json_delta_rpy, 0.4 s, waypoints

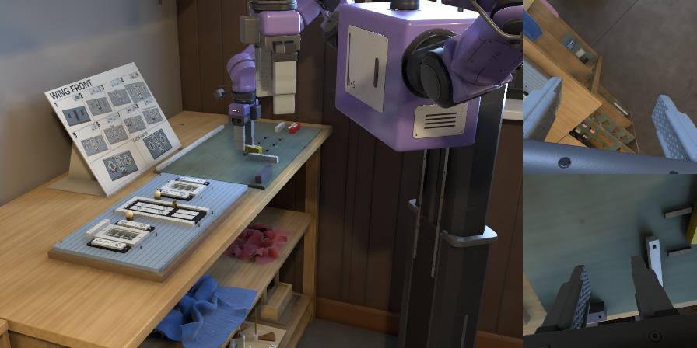R 297 -425 76, 1 0 -100, -62 -79 0, 44. L 401 300 395, 0 0 -100, 0 100 0, 94. Base. Camera 610 1091 600, -22 -90 -37, -97 24 -1

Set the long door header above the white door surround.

{"right": {"position": {"x": -59.1, "y": -22.4, "z": 0.8}, "rotation": {"roll": 0.3, "pitch": 0.4, "yaw": 1.5}}, "left": {"position": {"x": 0.3, "y": 0.2, "z": -0.1}}}
